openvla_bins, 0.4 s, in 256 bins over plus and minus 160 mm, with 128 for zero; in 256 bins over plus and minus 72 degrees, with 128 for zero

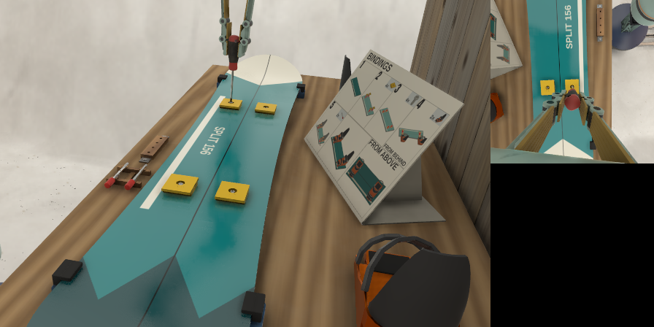R -31 -341 1320, -8 91 42, -94 -21 28, 32. Base. Camera 483, 7 -89 -46

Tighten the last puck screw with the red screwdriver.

129 128 128 129 128 128 34 128 128 128
